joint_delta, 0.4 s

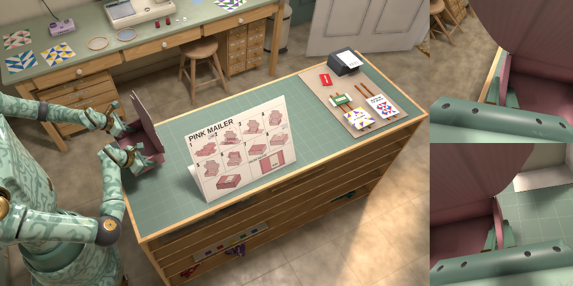R joints 62 23 -82 103 45 -93 104, 536 -53 70, 67 6 -74, 9 -100 0, 9. L joints 31 26 -46 113 35 -102 86, 518 157 69, 66 5 -75, 8 -100 0, 9. Torso joints 348. Base. Camera 466 -852 1220, 24 54 -81, 89 -45 -4

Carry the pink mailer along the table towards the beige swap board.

R504494502487500508491491 L507498504490503504494491 B500500500
